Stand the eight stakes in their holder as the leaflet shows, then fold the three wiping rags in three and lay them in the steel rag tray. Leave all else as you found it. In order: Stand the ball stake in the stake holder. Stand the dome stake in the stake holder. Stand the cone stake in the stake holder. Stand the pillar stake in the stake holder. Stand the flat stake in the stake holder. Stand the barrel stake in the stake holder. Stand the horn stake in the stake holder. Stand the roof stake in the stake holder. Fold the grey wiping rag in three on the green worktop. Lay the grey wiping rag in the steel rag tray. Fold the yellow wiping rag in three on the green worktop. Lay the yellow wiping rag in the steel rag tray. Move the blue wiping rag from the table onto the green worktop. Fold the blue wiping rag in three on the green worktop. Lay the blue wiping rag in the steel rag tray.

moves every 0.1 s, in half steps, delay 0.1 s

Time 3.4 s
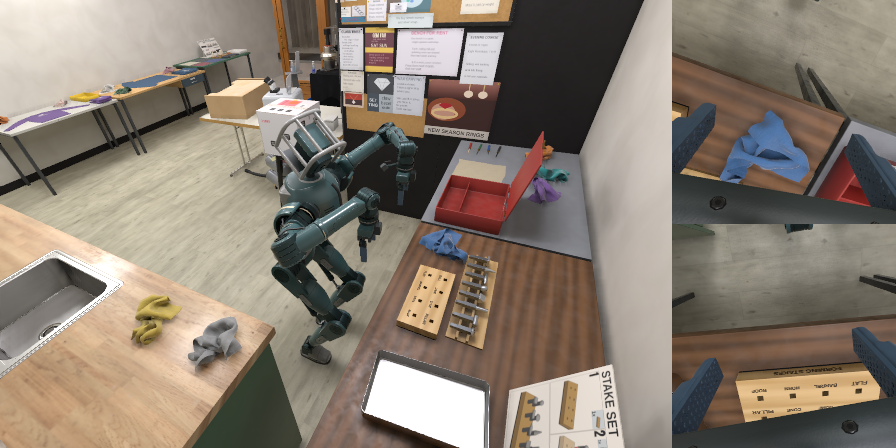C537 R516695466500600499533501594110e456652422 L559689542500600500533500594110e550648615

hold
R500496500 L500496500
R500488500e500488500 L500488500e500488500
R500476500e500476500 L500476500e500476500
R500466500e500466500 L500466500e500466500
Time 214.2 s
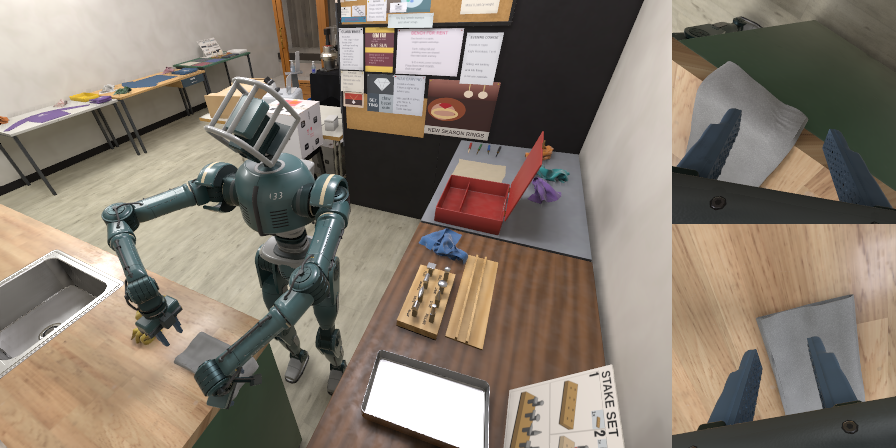C537 R361708390500600500545501589040e320637452 L416723359490592538482536408070e474651387

R494460510 L514496505522474507500
R496466507 L513496503520476507500
R497474505 L513494503520476505500
R499484504 L515494503522474507500
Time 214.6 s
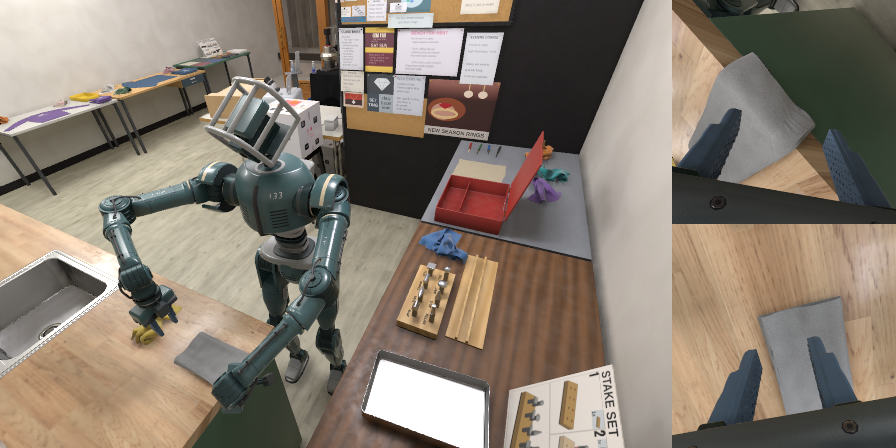C537 R360698393500600500545500589040e318632455 L419722360475583550499551414070e481655386

R500492502 L515496503522474507500
R500498500 L513494503522476507500e527508500
L513494503522476507500
L513496503522474507500
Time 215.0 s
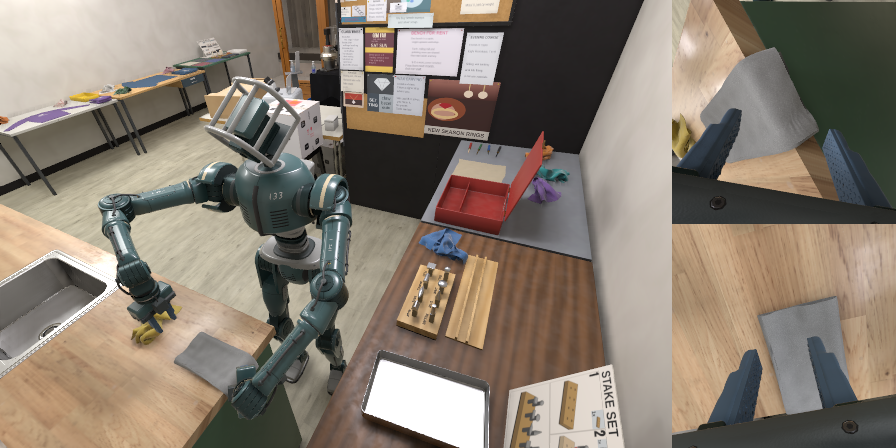C537 R360696393500600500545500589040e318631455 L422720360462573556510564424070e486657387

L508504506522474507500
L502510508522474507500
L498514511522474507500
L497516511520476507500e528536514
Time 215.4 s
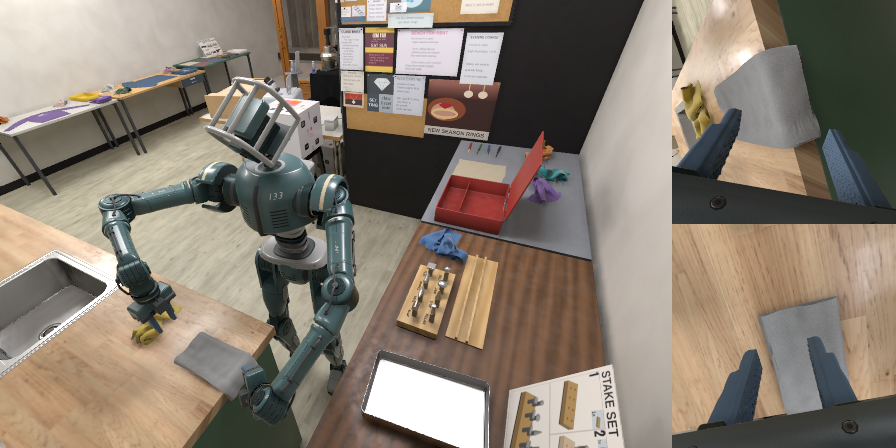C537 R360697393500600500545500589040e318632455 L424721361447561558520576439070e493662388

L498518511520476505500e529542518
L500518510522474505500e529542520
L498516509522474507500e528540520
L498514509520476507500e526538521
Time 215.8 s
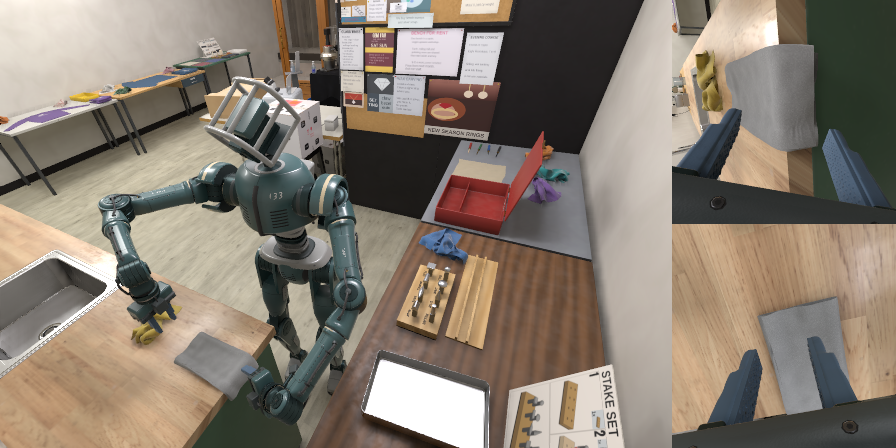C537 R360697393500600500545500589040e318631455 L423725364431547555527587459070e501672392

L498512509518480506500e523532519
L499512506515482504500e519528518
L499512504514484505500e515528519
L499510504512486505500
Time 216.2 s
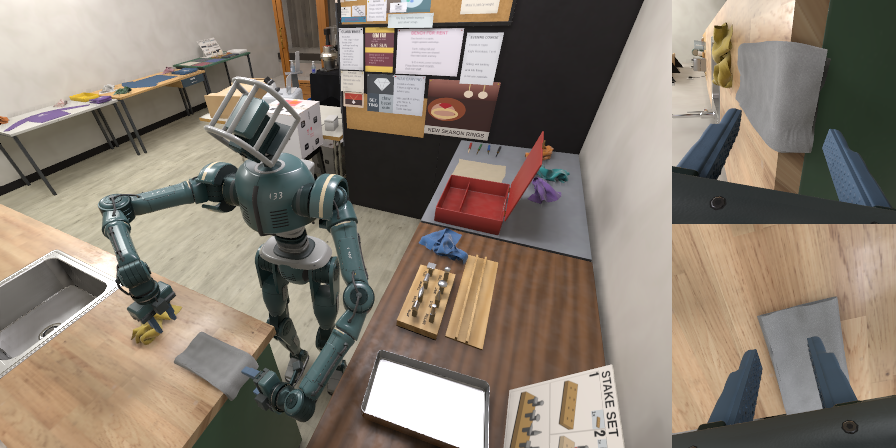C537 R360697393500600500545500589040e318631455 L423728366421537549529593475070e505679397

L499508504509488504500
L500506502507490502500
L500504502506492501500e507516513
L500502502504496501500
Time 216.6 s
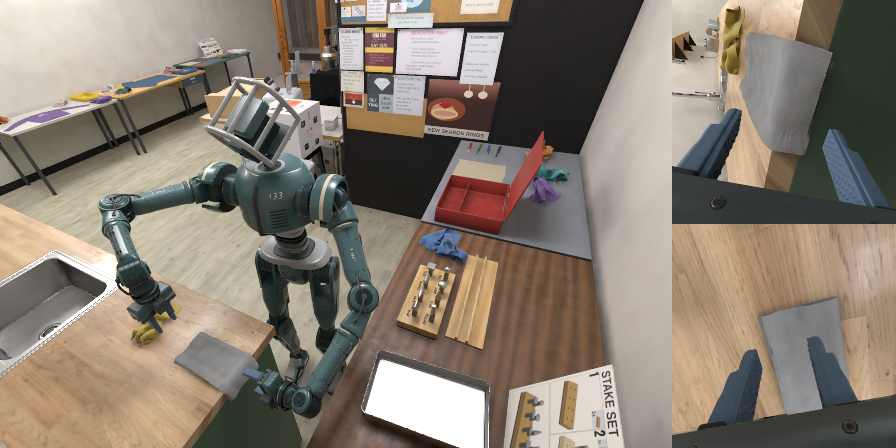C537 R360697393500600500545500589040e318631455 L423730366416532544528595483070e507681399

L500502502502498501500
hold
hold
hold
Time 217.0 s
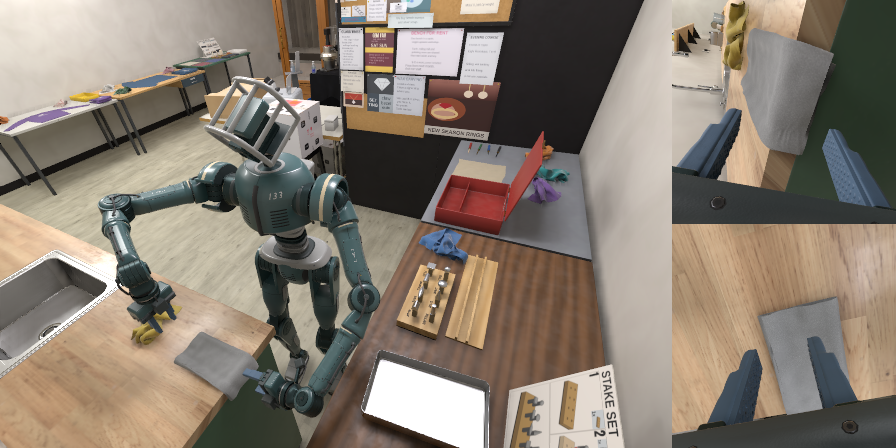C537 R360697393500600500545500589040e318631455 L423730366415531543528595486070e508683400

L498502500500500502516
L496504501501500504500
L495508503504500507500
L493510504507500511500
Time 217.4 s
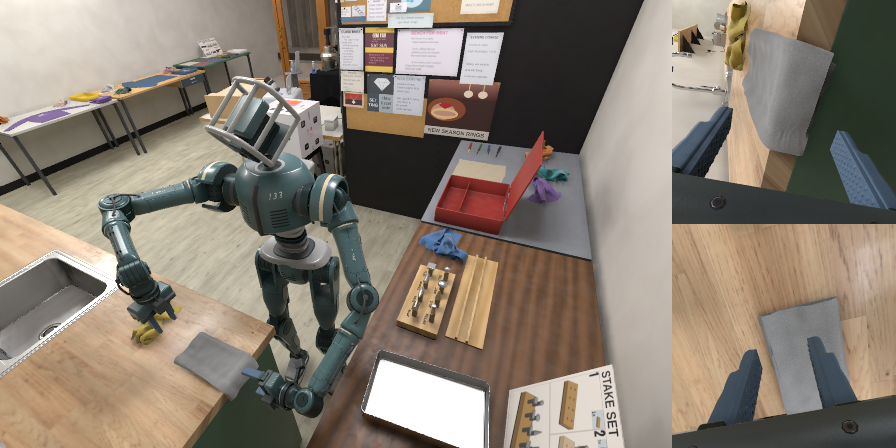C537 R360697393500600500545500589040e318631455 L423731367414529543525596487086e507684400

L490510502507500511500
L490510500505500511500
L490512502505500513500
L491512504507500513500e455520511
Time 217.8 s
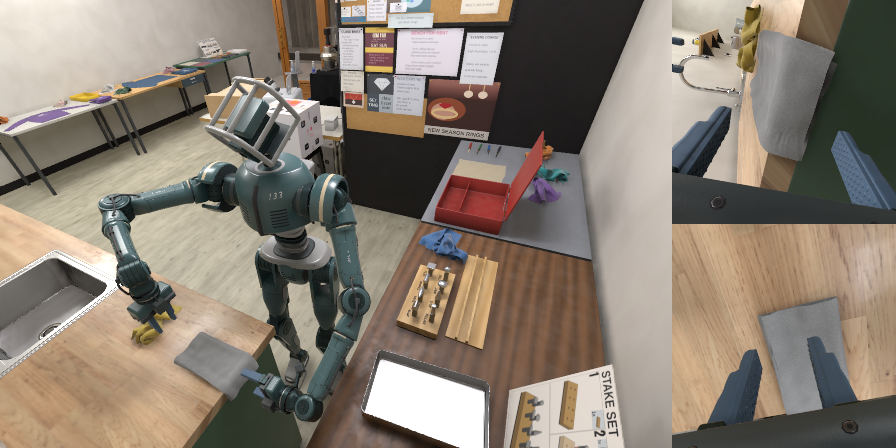C537 R360697393500600500545500589040e318631455 L420734367412517545515599492086e498688402

L489512505507500511500e451518510
L485512508505500511500e450512506
L478506512504500509500e460510506
L470502513503500505500e473510507
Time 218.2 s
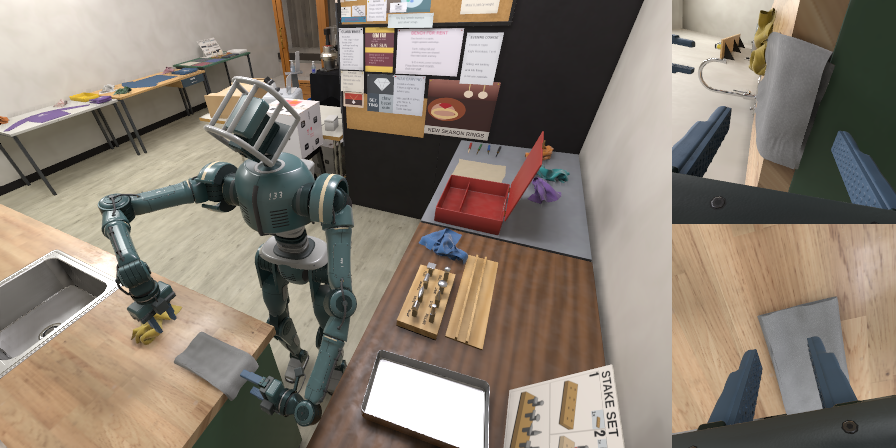C537 R360697393500600500545500589040e318631455 L418736369411508545507600496086e490690403

L469502516503500505500e481508507
L471500515e487506505
L480492511500500502500e503506505
L491484506500500502500e517506504
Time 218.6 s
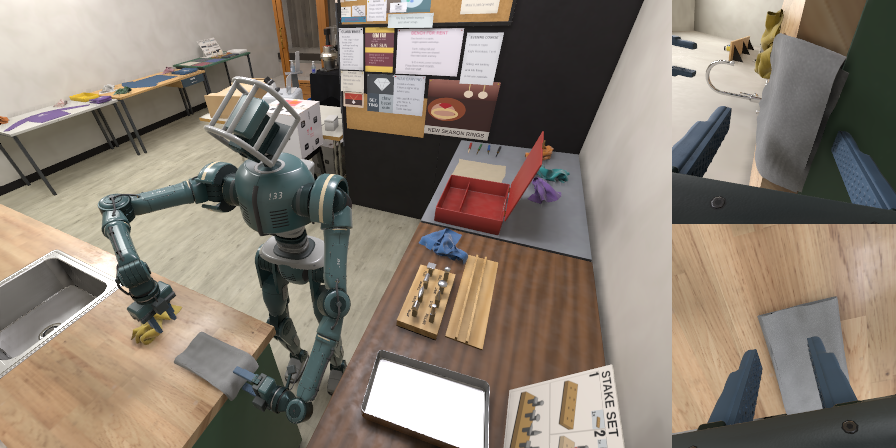C537 R360696393500600500545500589040e318631455 L411736372411504545504600498086e485692405

L500486502e521504501
L500488500e516502500
Le510502500
hold
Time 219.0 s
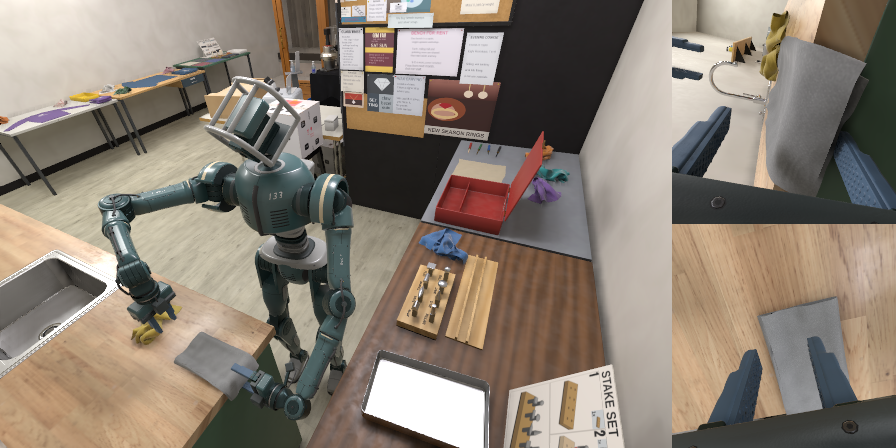C537 R360697393500600500545500589040e318631455 L411733373411504545503600498086e489693405

hold
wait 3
L500498500
L502496500
L503492497
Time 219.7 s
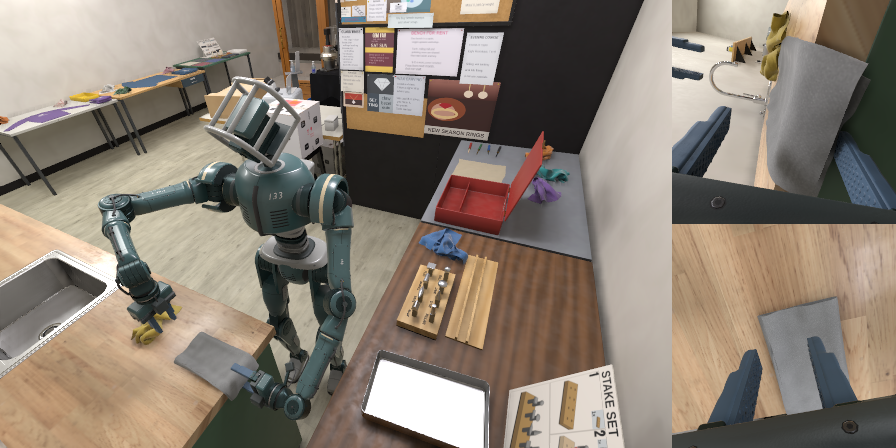C537 R360697393500600500545500589040e318631455 L411733373411504545503600498086e490693405

L507490496
L509488496
L509486496
L509486496
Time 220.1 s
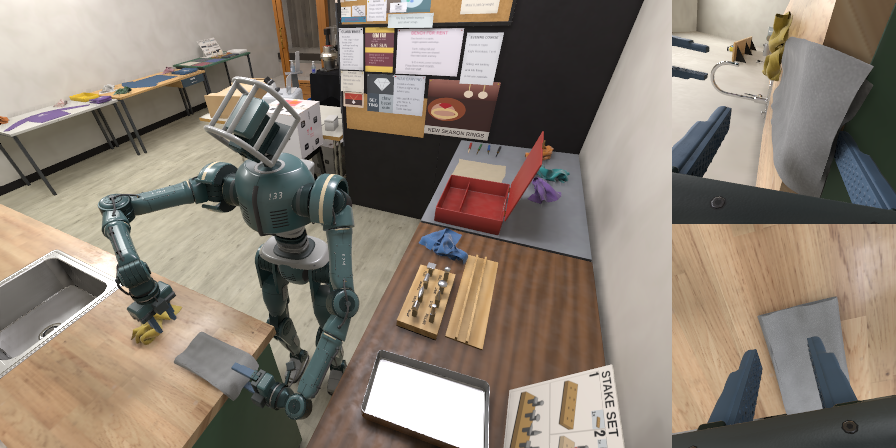C537 R360697393500600500545500589040e318631455 L412731372411504545503600498086e492693405

L507490496
L506492499
hold
hold
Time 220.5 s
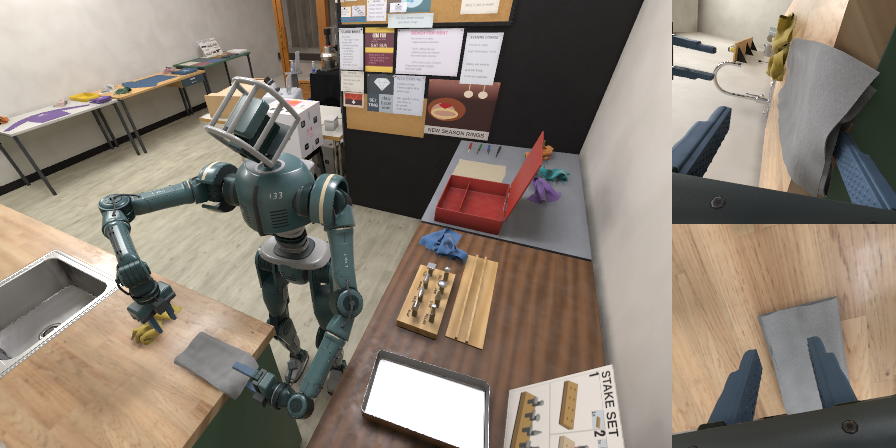C537 R360697393500600500545500589040e318631455 L414728371411504545503600498086e495692405

hold
L500504498
L500506498
L498510500
